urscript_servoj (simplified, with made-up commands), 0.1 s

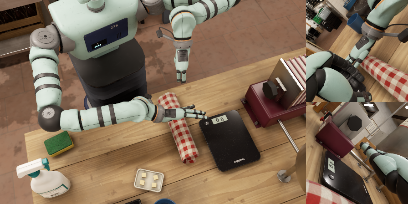R joints 90 40 -73 95 -137 32 -149, 572 98 77, 25 40 -88, 48 74 47, 25, tips 47 87 62, 22 120 82, 4 129 86. L joints 94 76 -50 129 114 -96 82, 449 141 191, 0 0 -100, -91 42 0, 19, tips 13 -24 104, 18 -55 105, 4 -55 105. Torso joints 186. Base. Camera 938 -212 1073, -44 22 -87, 49 87 -3
right: servoj([1.5698, 0.6944, -1.2751, 1.6666, -2.3924, 0.5527, -2.6085])
right: rq_move(175)
right: set_thumb([0.047, 0.087, 0.062])
right: set_index([0.022, 0.120, 0.082])
right: set_middle([0.004, 0.129, 0.086])
left: servoj([1.6448, 1.3196, -0.8659, 2.2467, 1.9815, -1.6703, 1.4380])
left: rq_move(196)
left: set_thumb([0.013, -0.024, 0.104])
left: set_index([0.018, -0.055, 0.105])
left: set_middle([0.004, -0.055, 0.105])
set_torso([0.186])
set_base([0.000, 0.000, 0.0000])

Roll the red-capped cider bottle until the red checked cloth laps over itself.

right: servoj([1.5922, 0.8161, -1.2603, 1.7976, -2.3487, 0.5816, -2.6054])
right: rq_move(178)
right: set_thumb([0.046, 0.088, 0.062])
right: set_middle([0.004, 0.128, 0.086])
left: servoj([1.6451, 1.3196, -0.8662, 2.2473, 1.9814, -1.6707, 1.4389])
left: rq_move(195)
left: set_thumb([0.013, -0.023, 0.105])
left: set_middle([0.004, -0.056, 0.105])
set_base([0.000, 0.000, 0.0001])
